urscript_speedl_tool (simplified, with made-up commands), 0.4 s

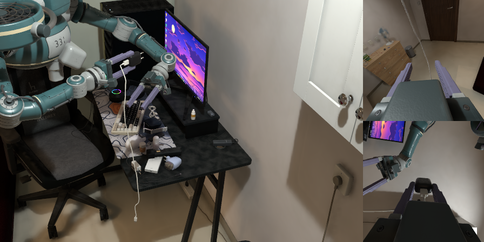R -153 703 1468, 66 -5 75, -6 -100 -1, 42. L -135 876 1467, -46 35 -81, -81 19 55, 56. Camera 2156, 1 54 84, 100 -3 0

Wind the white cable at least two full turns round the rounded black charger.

right: speedl(in_tool([0.031, 0.001, -0.001, 0.02, 0.08, -0.01]), a=5)
right: rq_move(153)
left: speedl(in_tool([0.109, 0.004, -0.021, -0.27, 0.69, -0.34]), a=5)
left: rq_move(75)
